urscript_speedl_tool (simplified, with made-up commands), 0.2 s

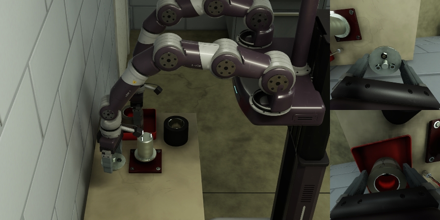R -106 1294 1644, 0 100 0, 0 0 -100, 94. L -170 1193 1266, -1 100 0, -27 0 -96, 83. Base. Camera 1367, 0 61 79, 100 0 0

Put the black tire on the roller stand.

right: speedl(in_tool([0.010, 0.000, -0.016, 0.00, 0.00, 0.00]), a=5)
right: rq_move(0)
left: speedl(in_tool([0.000, 0.000, 0.000, 0.00, 0.00, 0.00]), a=5)
left: rq_move(57)
set_base([0.000, 0.000, 0.00])
